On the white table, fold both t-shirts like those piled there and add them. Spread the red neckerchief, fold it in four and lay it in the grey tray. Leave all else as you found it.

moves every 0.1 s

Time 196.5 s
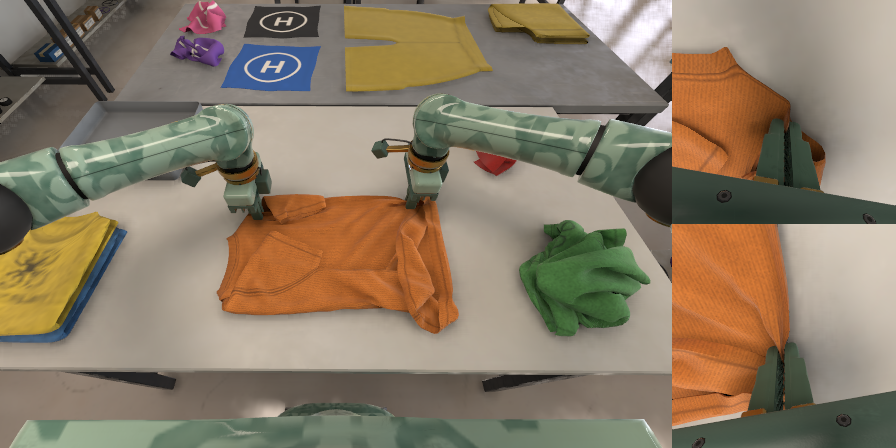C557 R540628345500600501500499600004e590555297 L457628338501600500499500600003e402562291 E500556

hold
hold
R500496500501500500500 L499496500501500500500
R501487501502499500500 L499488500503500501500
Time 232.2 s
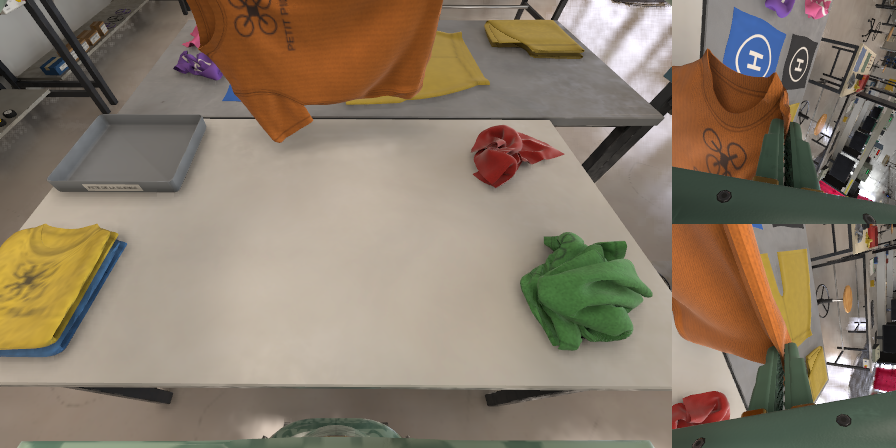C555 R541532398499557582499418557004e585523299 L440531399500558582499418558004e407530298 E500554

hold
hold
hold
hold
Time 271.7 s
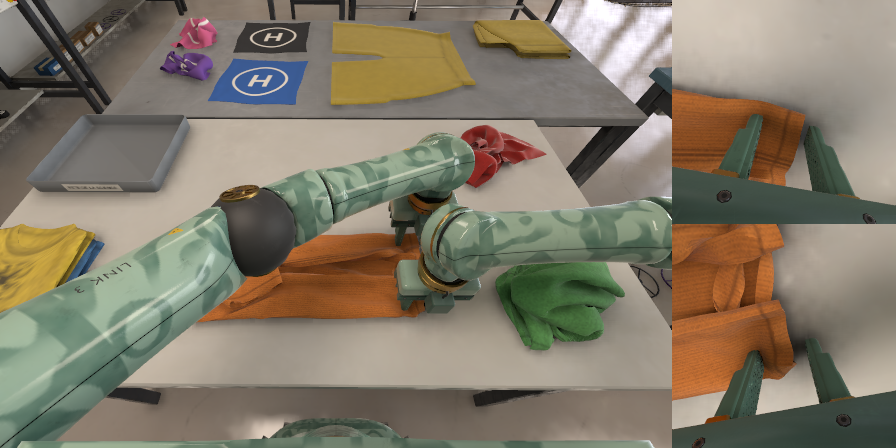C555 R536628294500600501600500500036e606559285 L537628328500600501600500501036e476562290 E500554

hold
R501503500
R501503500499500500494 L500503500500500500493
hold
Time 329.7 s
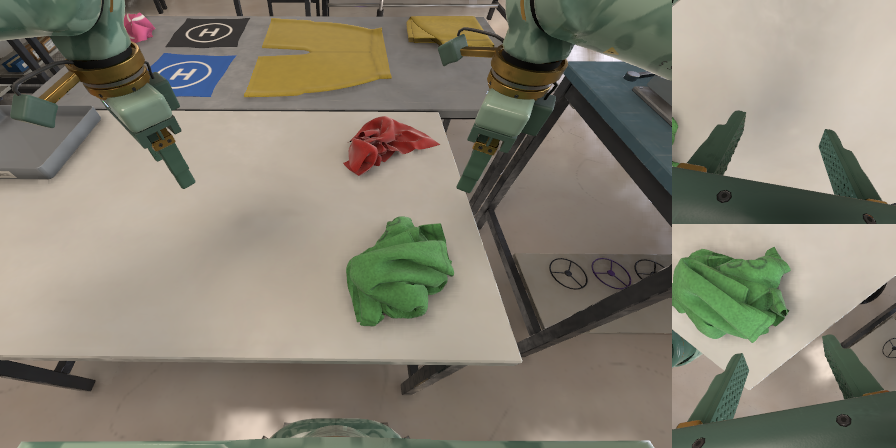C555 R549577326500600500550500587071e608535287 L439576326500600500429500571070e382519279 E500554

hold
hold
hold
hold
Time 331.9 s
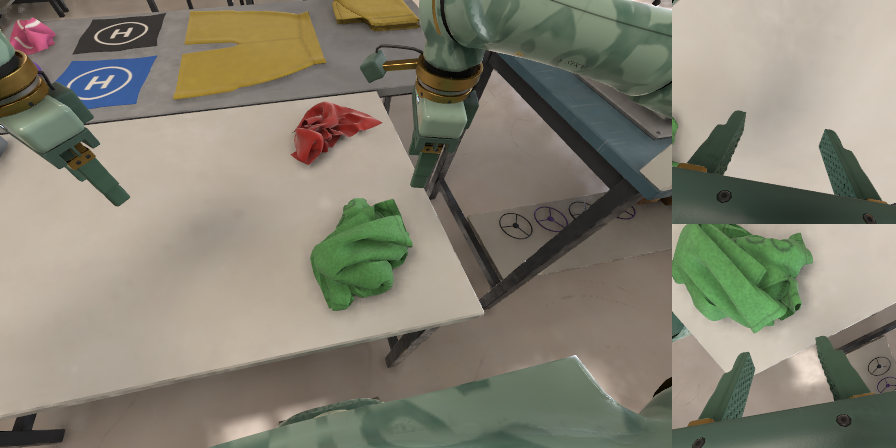C557 R530583327500600500508500600059e598540307 L420575311500600500416500555070e375518254 E488556

R504518485500486500497
R504519486500487500500
R504519487500488500500
R503520488500492500500
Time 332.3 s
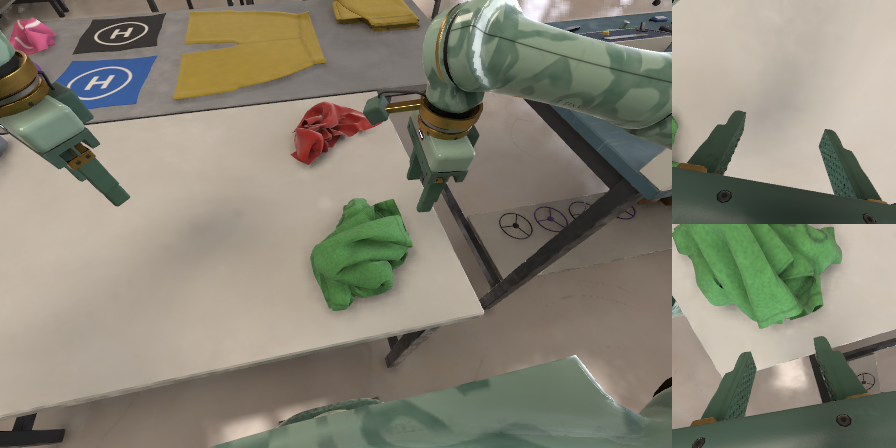C557 R532591321500600500488500599056e601546304 L420575311500600500416500555070e375518254 E488556

R502521488500495500500
R502521489500496500500
R502520490500496500496
R502518492500497500500
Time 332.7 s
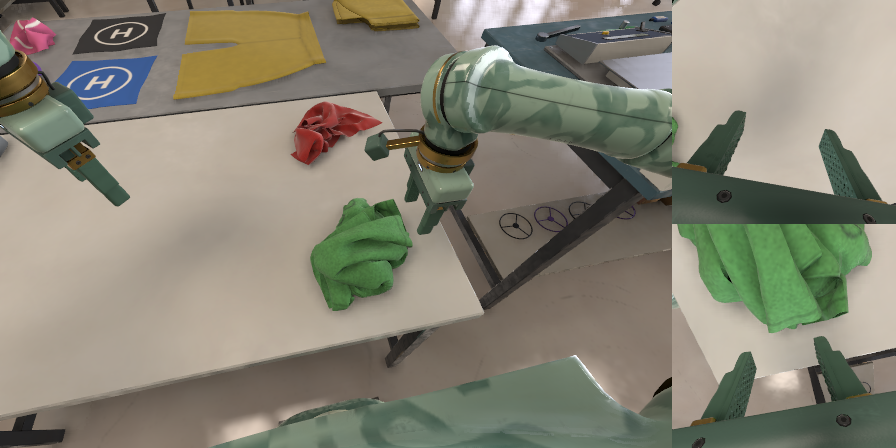C557 R533600317500600500481500598054e603552302 L420575311500600500416500555070e375518254 E488556

R502516493500497500500
R501510495
R500504498
hold
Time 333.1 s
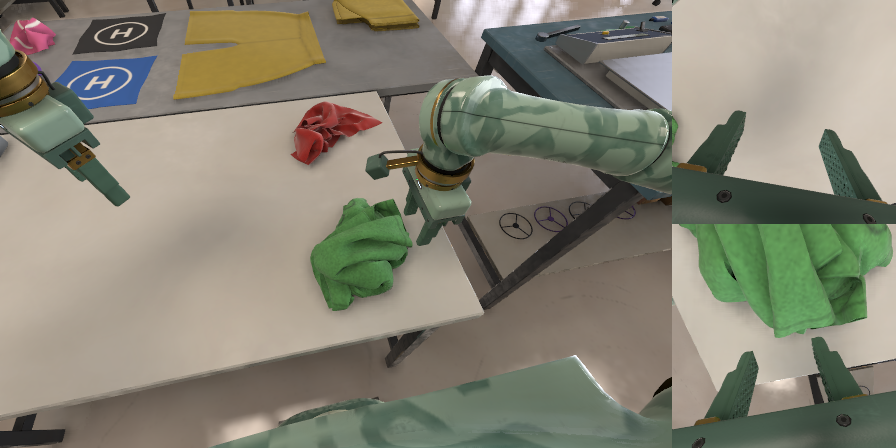C557 R533605315500600500479500598052e604555301 L420575311500600500416500555070e375518254 E488556

hold
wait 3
R497500504e496504502
R495500509500500500496e492505504
R493501512
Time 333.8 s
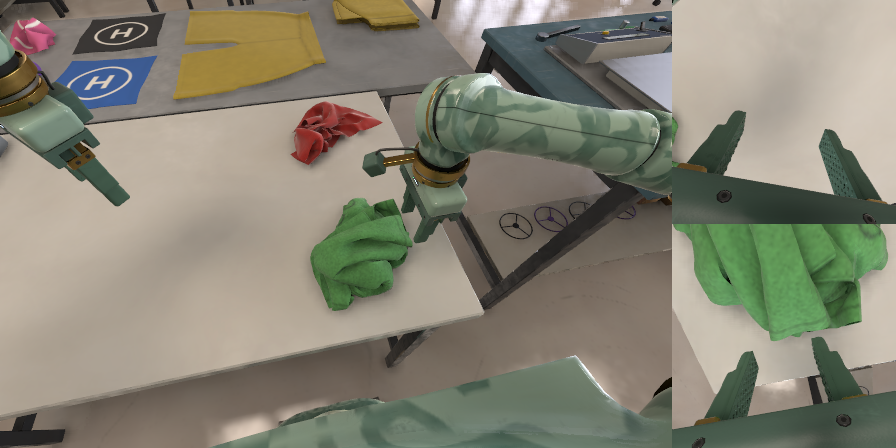C557 R532605316500600500479500598052e602556301 L420575311500600500416500555070e375518254 E488556

R493501512500500500496
R493502511
R494504510
R495505508
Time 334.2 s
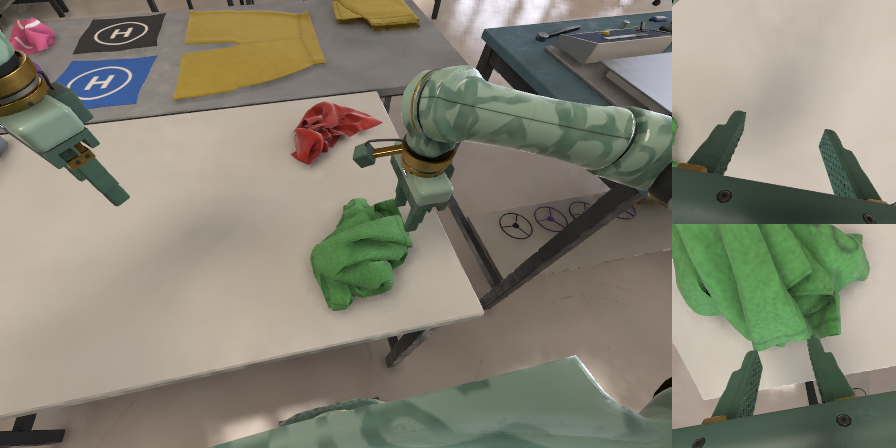C557 R529606322500600500479500598044e598557303 L420575311500600500416500555070e375518254 E488556

R496507506
R497510505
R498513504
R499514503
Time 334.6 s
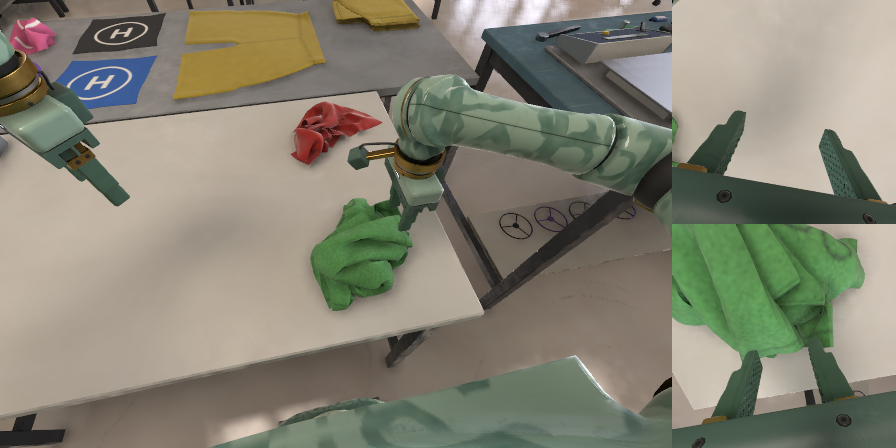C557 R528610324500600500479500598044e597560304 L420575311500600500416500555070e375518254 E488556

R499514501
R500513500501500500497
R500512500501500500508
R500511499500500500500
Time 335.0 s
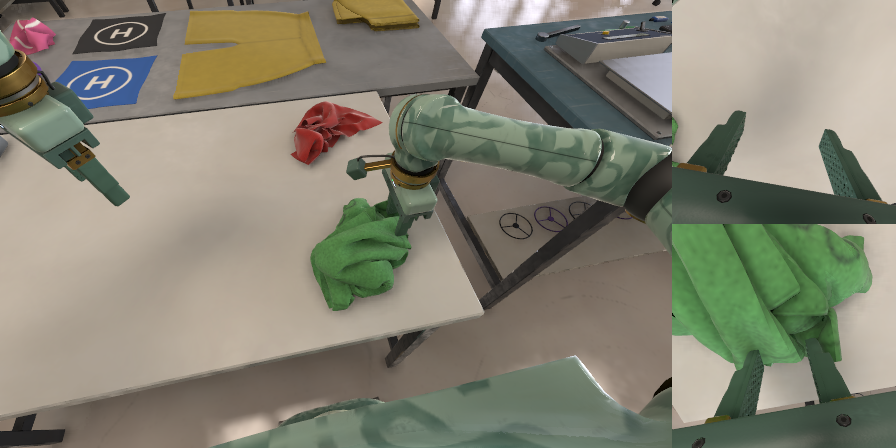C557 R528615325500600500479500598041e596563302 L420575311500600500416500555070e375518254 E488556

R500509499
R500505500
hold
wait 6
R501500500
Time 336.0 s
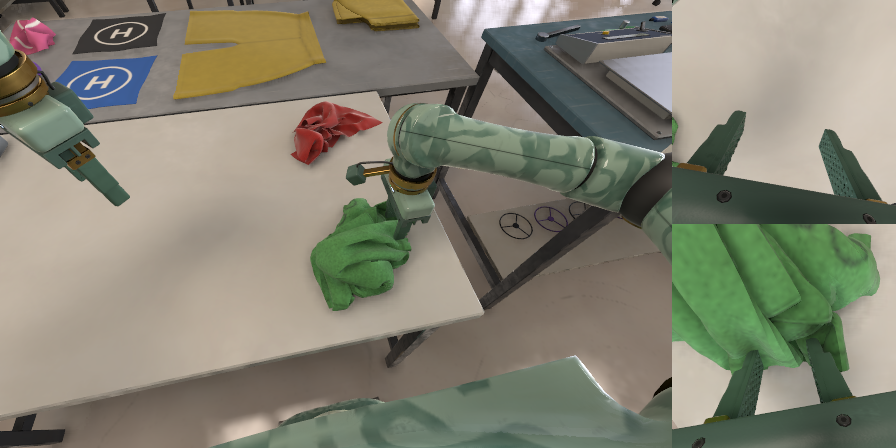C557 R527619325500600500479500598042e596565302 L420575311500600500416500555070e375518254 E488556

hold
hold
hold
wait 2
R500501499497500499500
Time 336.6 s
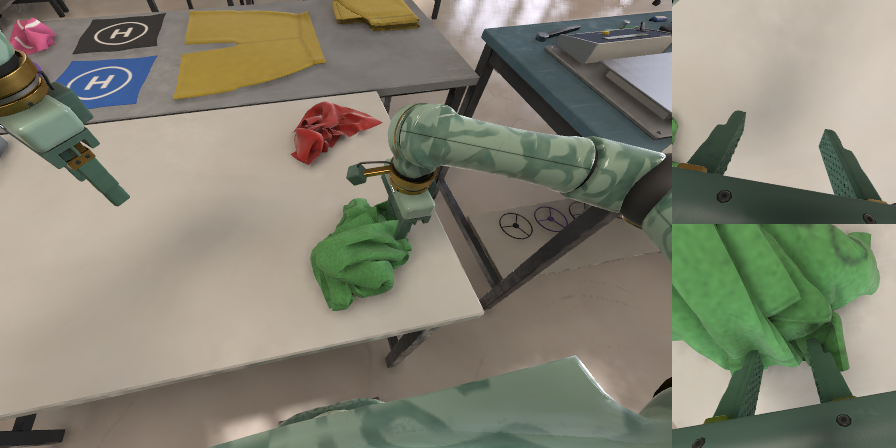C557 R528619325500600500479500598042e596565302 L420575311500600500416500555070e375518254 E488556

R500502499494500499500
R500503499492500498500
R500503500491500498500
R500503500490500498500
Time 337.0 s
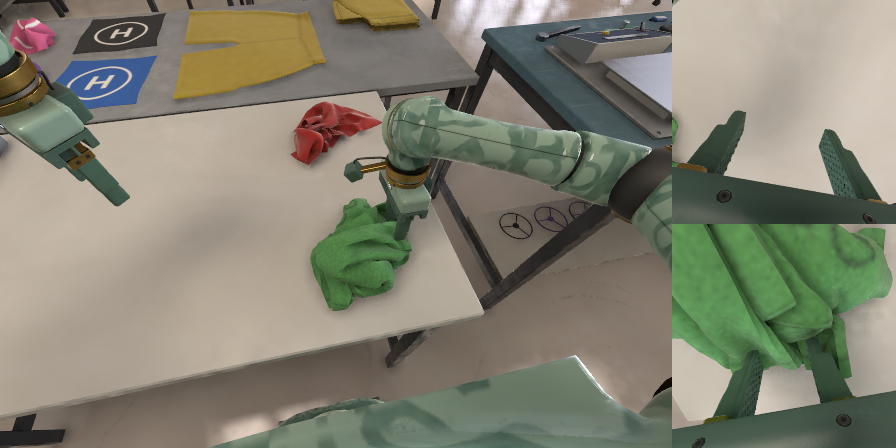C557 R528620325503599487479513597042e593564304 L420575311500600500416500555070e375518254 E488556

R500503499490500498500
R500503499491500498500
R500502500493500499500
R500501500496501499500
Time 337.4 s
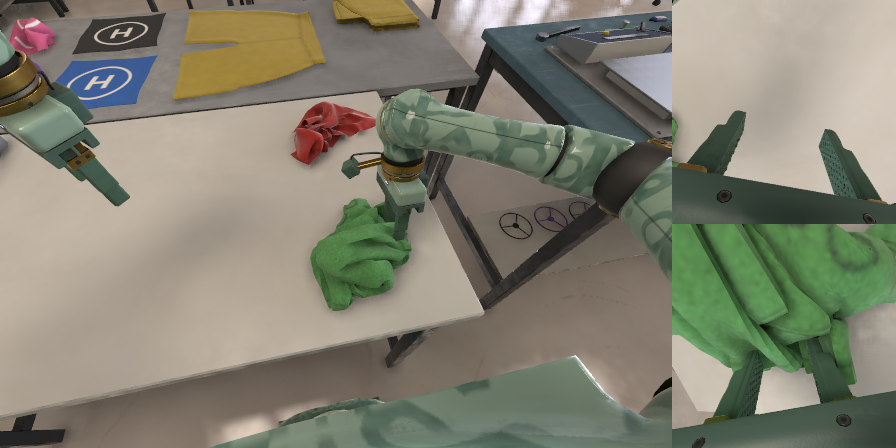C557 R528621325505597475480525595042e590564306 L420575311500600500416500555070e375518254 E488556

hold
R500500499500500500500
hold
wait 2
R500500499500500500492
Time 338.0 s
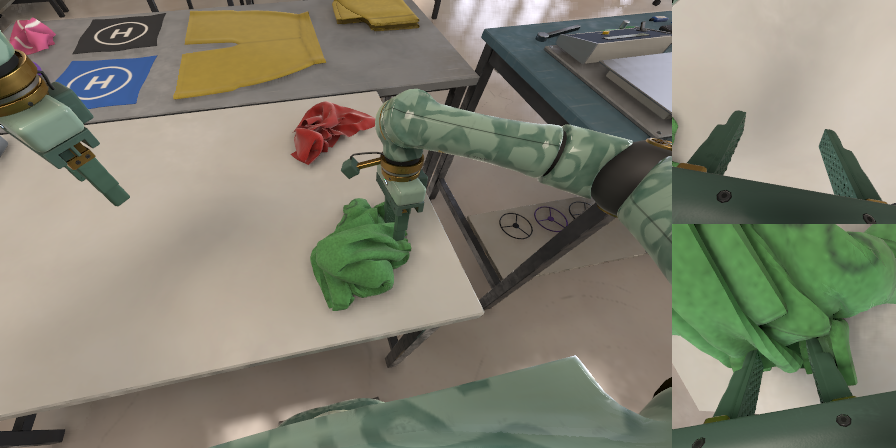C557 R528622324505597475480526595042e589564306 L420575311500600500416500555070e375518254 E488556

R500500499500500500490
R501500498500500500490
R501500498500500500490
hold
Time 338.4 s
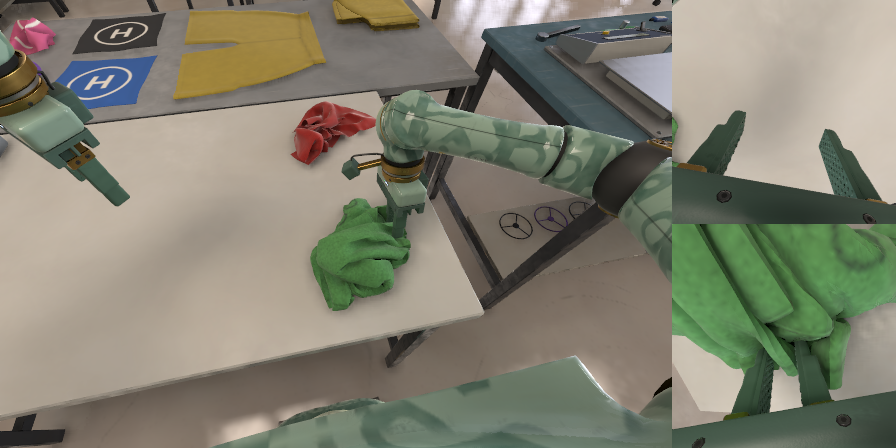C557 R528622324505597475480526594022e589564306 L420575311500600500416500555070e375518254 E488556

R500499498500500500490
R500499498500500500490
R500499498500500500496
R501500498
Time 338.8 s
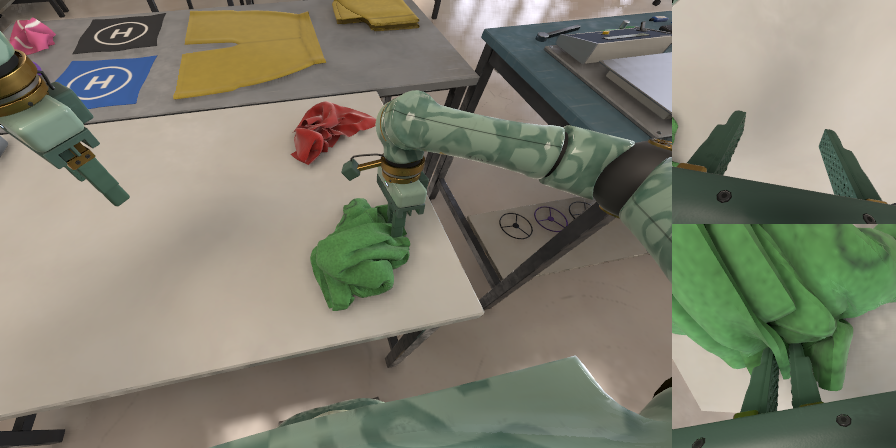C557 R528622323505597475480526594006e590564306 L420575311500600500416500555070e375518254 E488556

R501500498500500500494
hold
R500499498
hold
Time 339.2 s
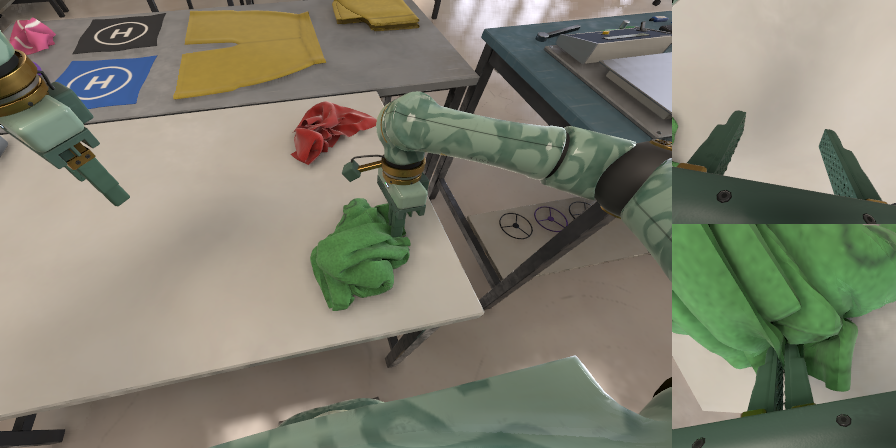C557 R528622323505597475480526594004e590564305 L420575311500600500416500555070e375518254 E488556

hold
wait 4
R500495500502499500500
R500490500503499500500
R500487500504500501500
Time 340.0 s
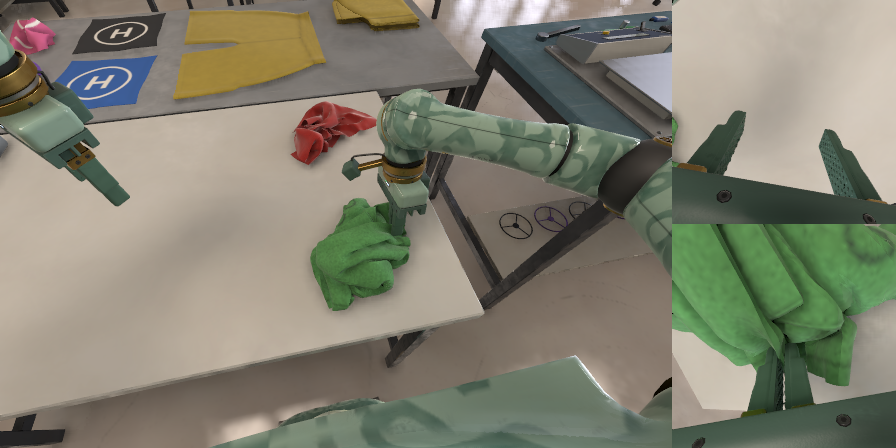C557 R528620323505597477479524595004e591563306 L420575311500600500416500555070e375518254 E488556

R500486500504500501500
R499485500504500501500
R498484500504500501500
R498483500505500501500
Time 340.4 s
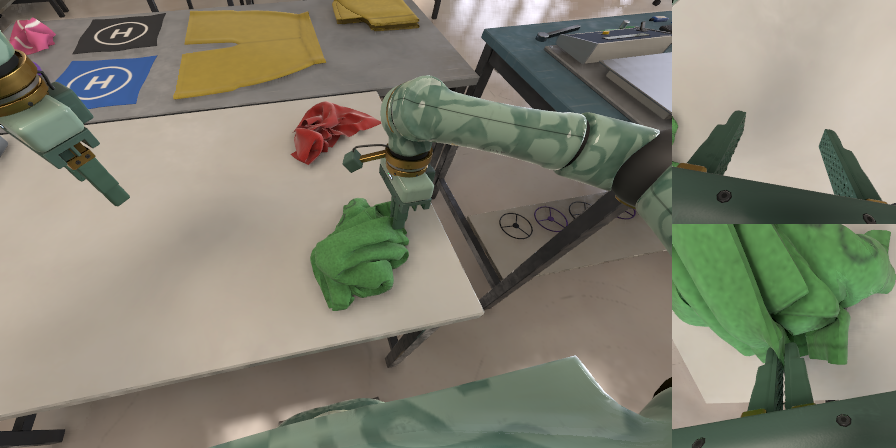C557 R527614323504598483479518596004e593559306 L420575311500600500416500555070e375518254 E488556

R498483500505500501500
R497483500505500501500e502495500
R497483500505500501500
R496483499505500501500
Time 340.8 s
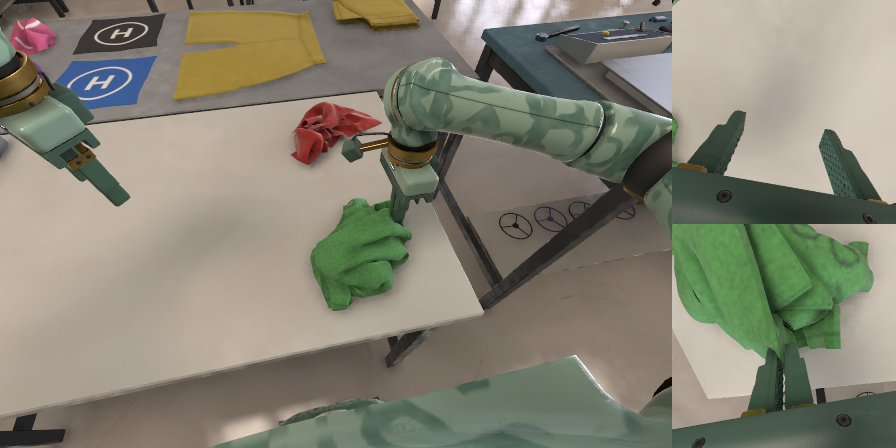C557 R526608323502599489479511597004e594557306 L420575312500600500416500555070e375518254 E488556

R495484500504500501500
R495485500504500501500
R495485499504500501500
R496486499504500501500
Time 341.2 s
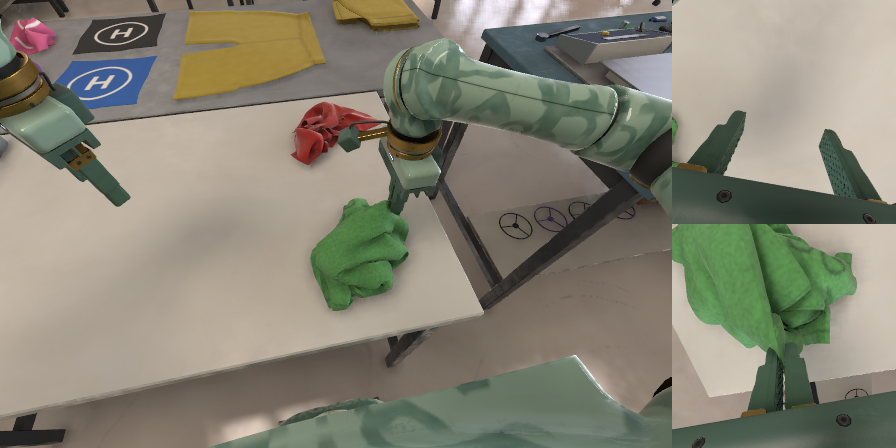C557 R525601323501600496479504598004e593553307 L420575312500600500416500555070e375519254 E488556

R496488499503500501500
R497493500502500501500
hold
hold
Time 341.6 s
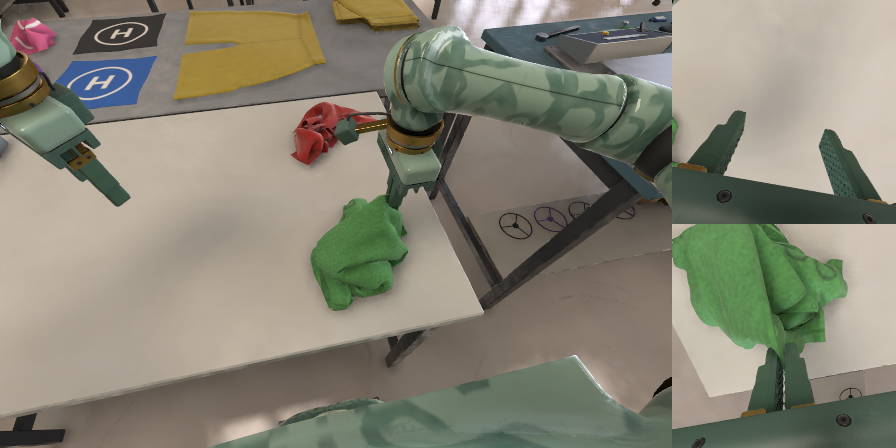C557 R523597324500600500479500598004e593551308 L420575312500600500416500555070e375518254 E488556

hold
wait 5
R500498499
R498492500503500500500
R496484500505500501500
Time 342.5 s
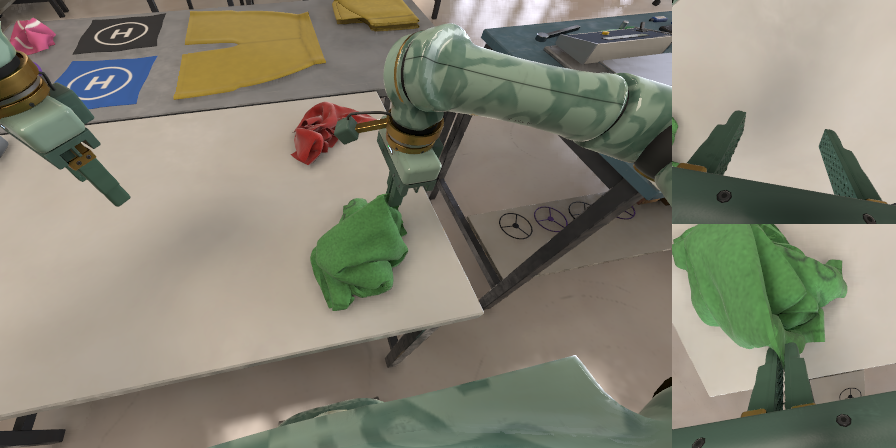C557 R523596324500600501479499598004e593551308 L420575312500600500416500555070e375519254 E488556

R495479500506500501500
R494478500506500501500
R494477501506500501500
R494477501506500501500
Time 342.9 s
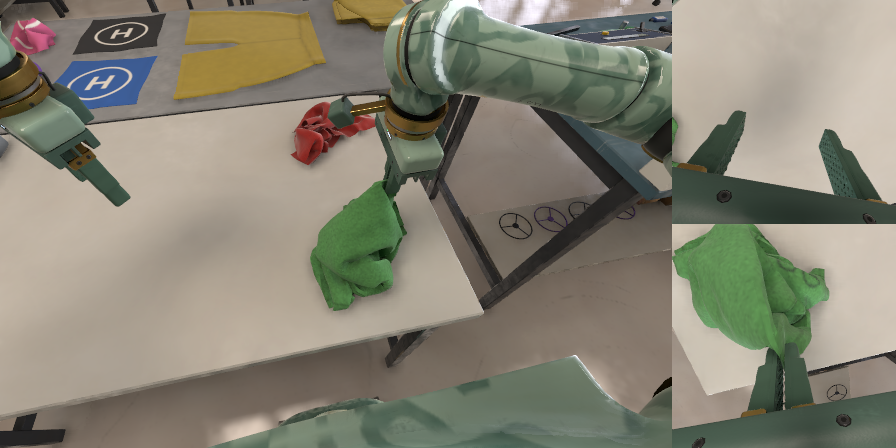C557 R520587324498599510479490597004e592545310 L420575312500600500416500555070e375518254 E488556

R494476501506500502500
R493475501507500502500
R493473501507500502500e495486503
R493473501507500501500
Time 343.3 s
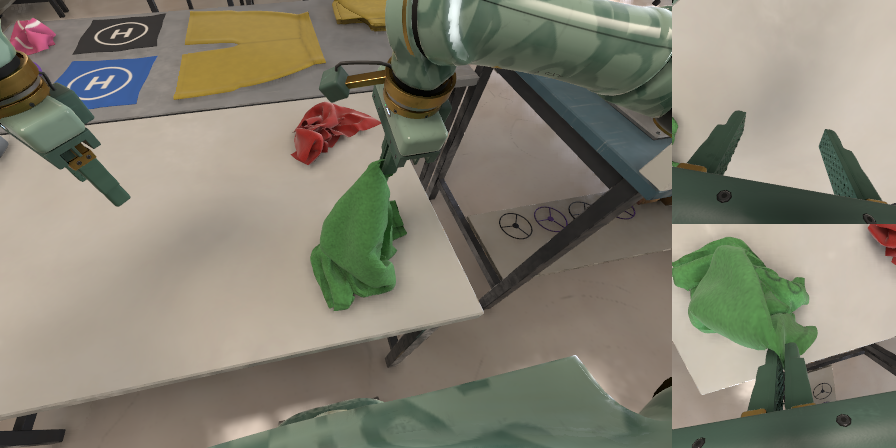C557 R517577325496598520479480596004e590538311 L420575312500600500416500555070e375519254 E488556

R493472502507500501500
R493472503508500502500
R493471503508500502500
R492470503508500502500
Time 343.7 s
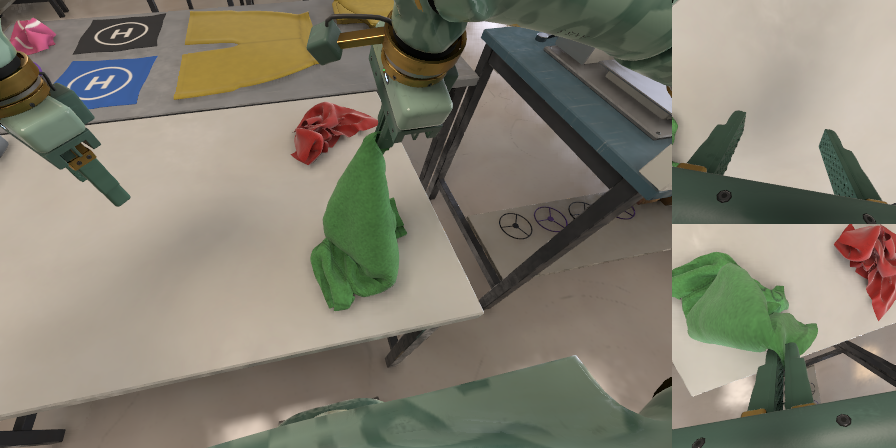C557 R515567326494596529480470593004e588530312 L420575312500600500416500555070e375519255 E488556

R492469503509500502500
R492469503509500502500
R492469504510500502500e493483500
R492468505510500502500e492484500
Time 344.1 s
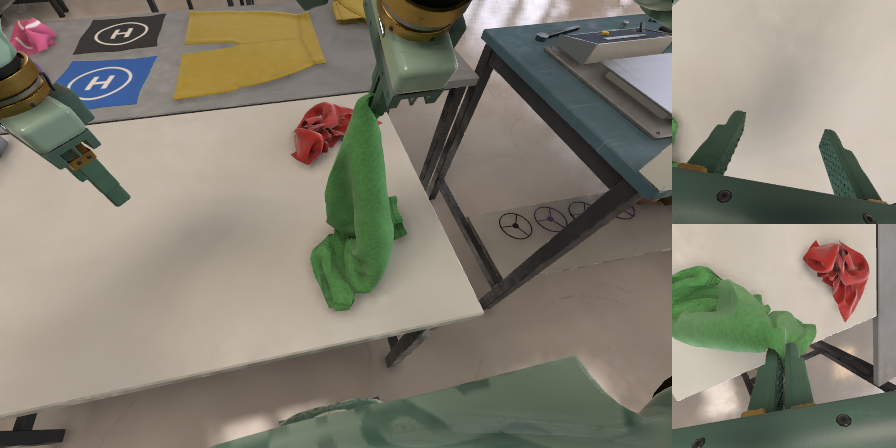C557 R511552328491590542481457588004e585522312 L420575312500600500416500555070e375519255 E488556

R492467505510500502500e492485500
R492468505510500502500e492484499
R491468505510499502500
R491467506510500503500
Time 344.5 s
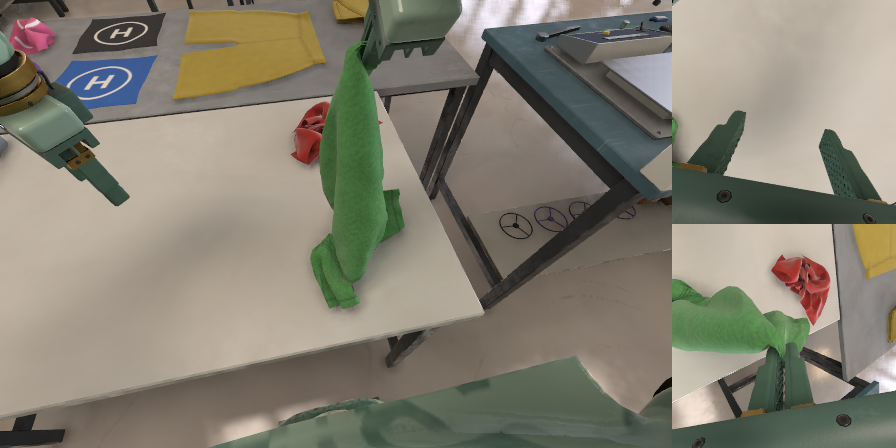C557 R507539330488583555482444581004e582515311 L420575311500600500416500555070e375518254 E488556

R492467506511500503500
R492467506511500502500
R492467505510500502500
R492467505510500502500
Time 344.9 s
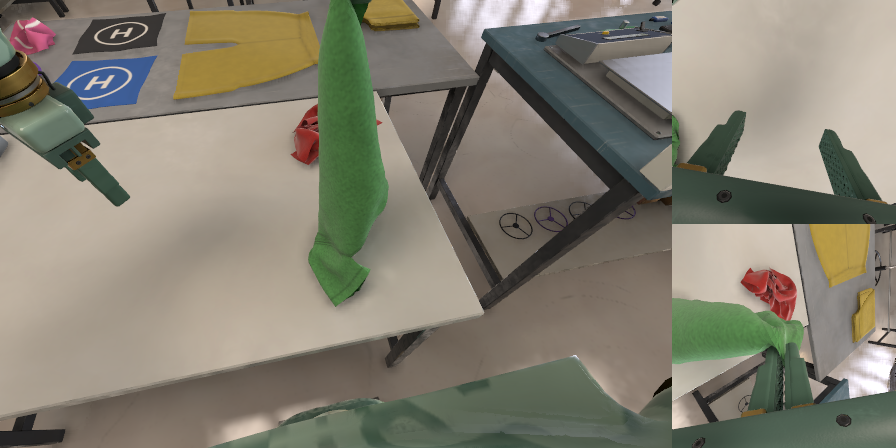C557 R504525333486574566484432572004e578508310 L420575311500600500416500555070e375518254 E488556

R492467505510500502500e491491499
R492468505510500503500
R492468505510500503500
R493468505510500502500
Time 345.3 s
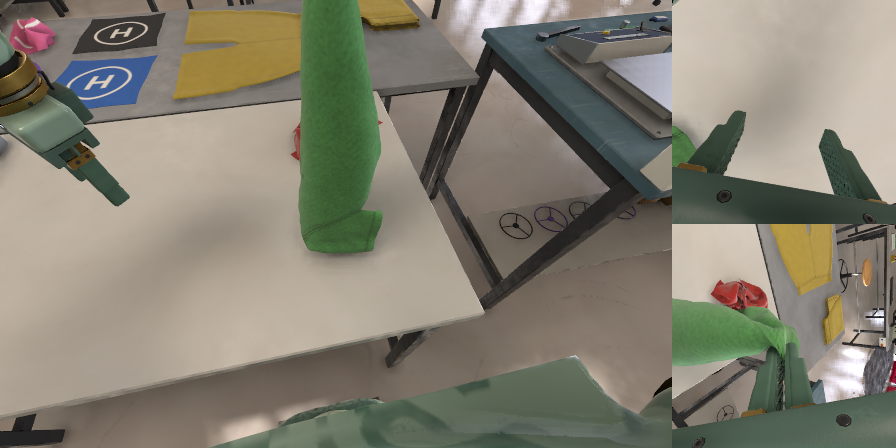C557 R501513335484565574486424563004e575503309 L420575311500600500416500555070e375518254 E488556

R493469504509500502500
R493470504509500502500
R493471504509500502500
R494472503508500502500e490498501
